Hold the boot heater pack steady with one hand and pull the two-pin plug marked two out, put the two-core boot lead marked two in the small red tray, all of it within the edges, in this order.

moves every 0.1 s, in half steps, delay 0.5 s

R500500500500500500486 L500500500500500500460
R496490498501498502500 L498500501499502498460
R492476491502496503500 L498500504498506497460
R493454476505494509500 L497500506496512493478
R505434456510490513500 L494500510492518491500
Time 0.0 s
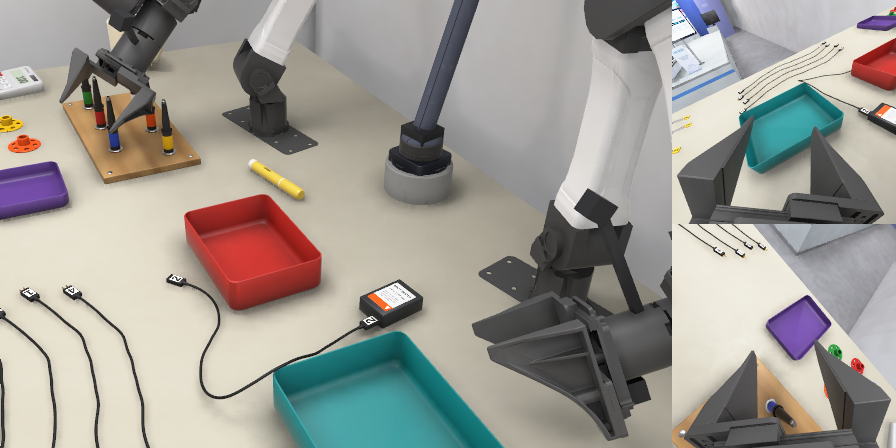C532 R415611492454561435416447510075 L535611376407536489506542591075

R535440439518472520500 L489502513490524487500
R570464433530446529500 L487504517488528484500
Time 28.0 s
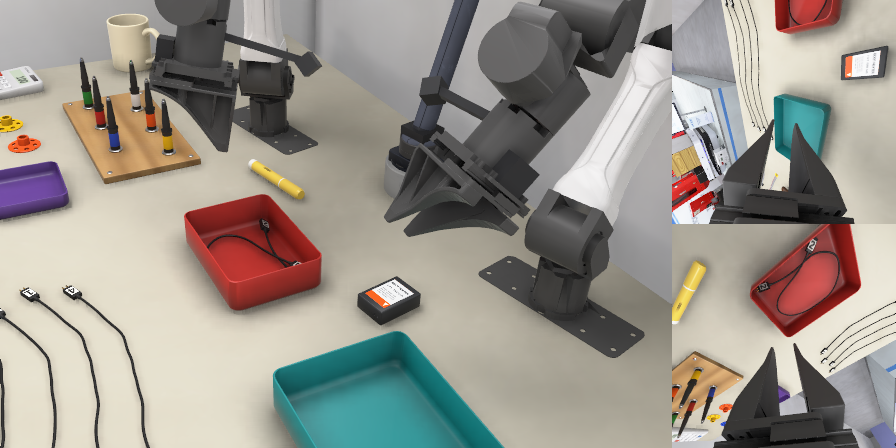C532 R467604461488596473516475404025 L518599402441576473575564516026

R487494514493492511500
R494498506
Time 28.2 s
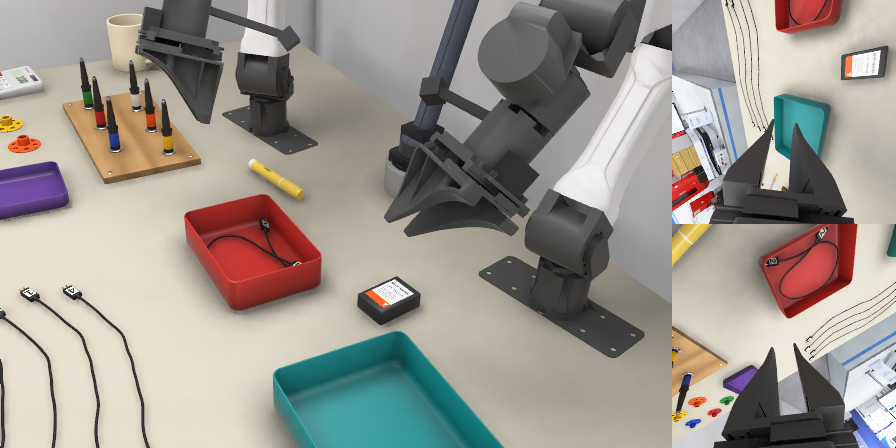C532 R460600469485588454536462415025 L518599402441576473575564516026

hold
hold
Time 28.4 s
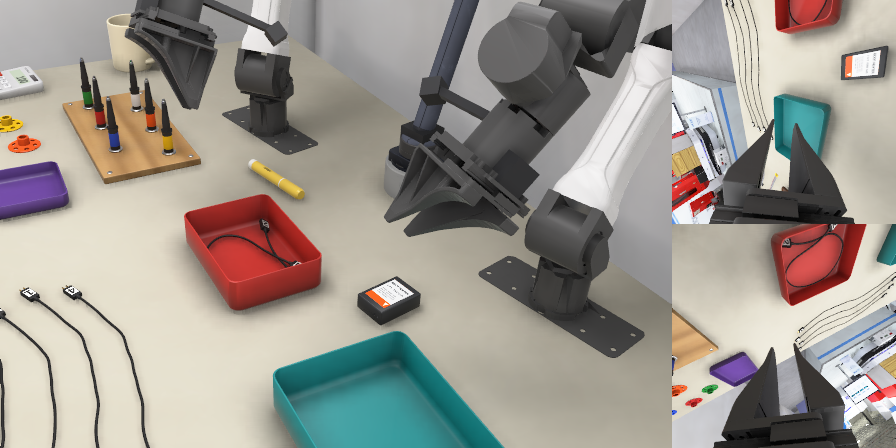C532 R456598473482581444550459424025 L518599402441576473575564516026

hold
hold
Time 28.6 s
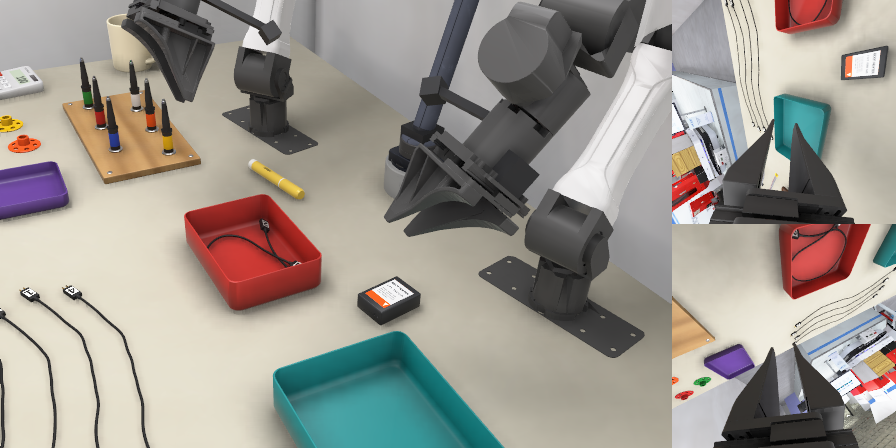C532 R454597476480578440556459428025 L518599402441576473575564516026

hold
hold
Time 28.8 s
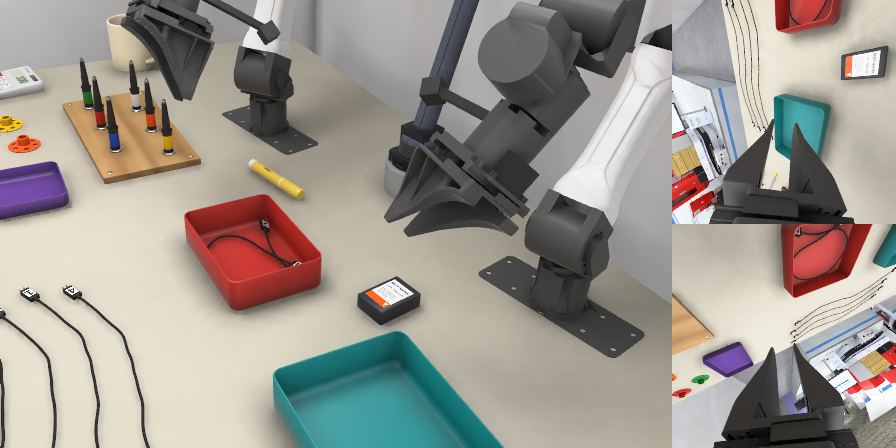C532 R454597476480577440557459429025 L518599402441576473575564516026

hold
hold
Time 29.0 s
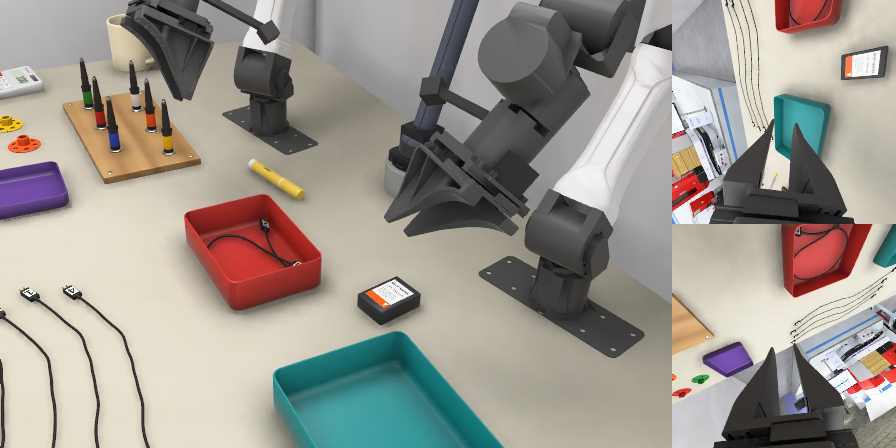C532 R454597476480577440557459429025 L518599402441576473575564516026

hold
hold
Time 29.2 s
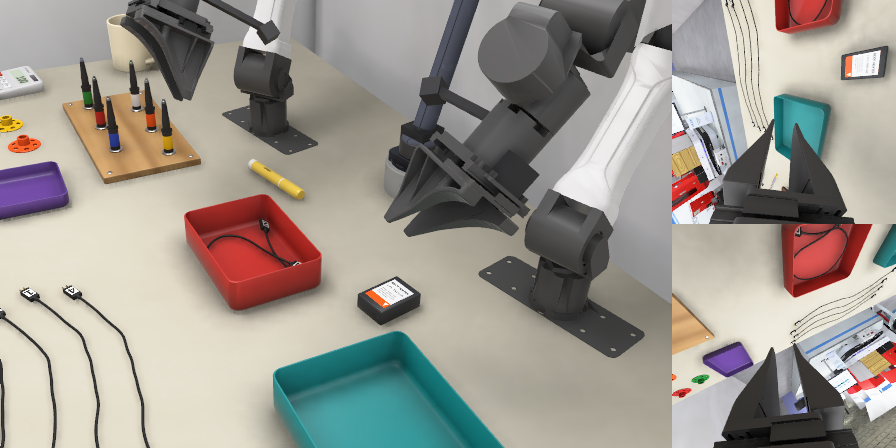C532 R454597476480577440557459429025 L518599402441576473575564516026

hold
hold
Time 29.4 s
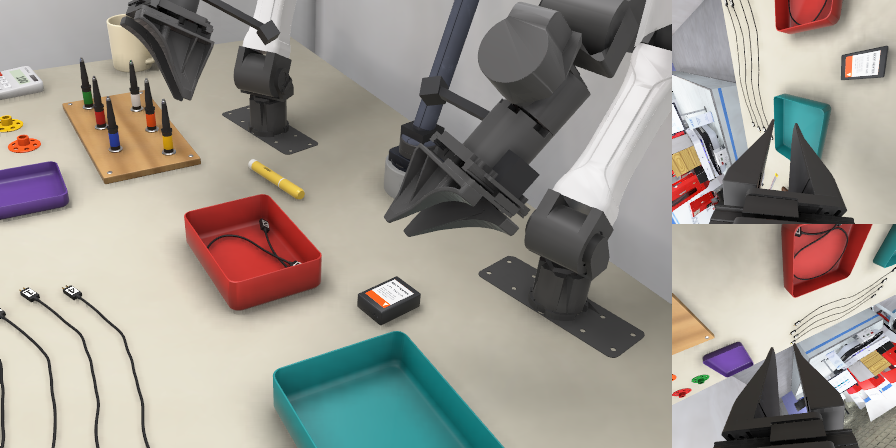C532 R454597476480577440557459429025 L518599402441576473575564516026

hold
hold
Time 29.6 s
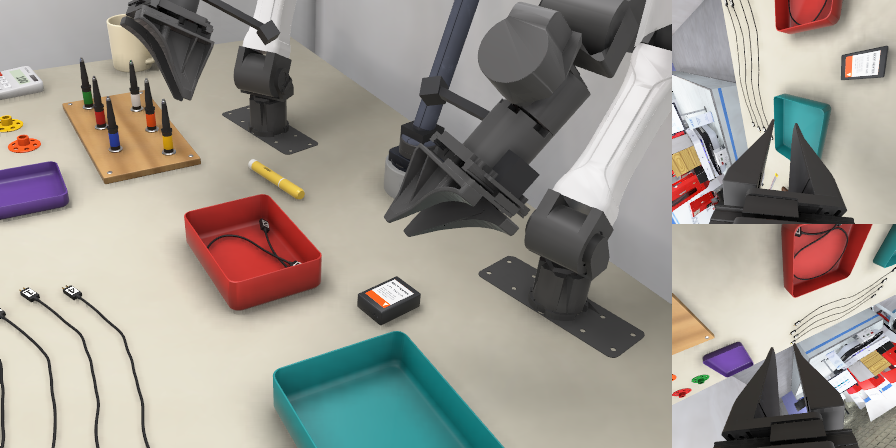C532 R453597476480577440557459429025 L518599402441576473575564516026

done
